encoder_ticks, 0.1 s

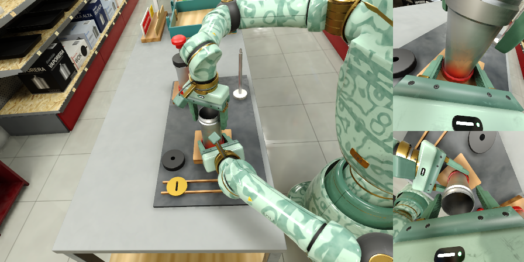R joints 93 48 -76 110 -136 122 156, 494 -222 899, -1 0 -100, 67 -74 0, 80. L joints 68 2 -81 69 118 -33 127, 492 -222 806, -2 -93 -36, -100 2 0, 70. Torso joints 226. Base. Camera 622 243 1383, -12 -67 -73, -94 31 -12
3102,2595,1184,3295,499,3433,3828,80,2823,2071,1125,2837,3395,1673,3494,70,226,0,0,2048

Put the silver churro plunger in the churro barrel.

3114,2596,1185,3296,503,3445,3825,80,2824,2070,1121,2834,3396,1671,3500,59,226,0,0,2048
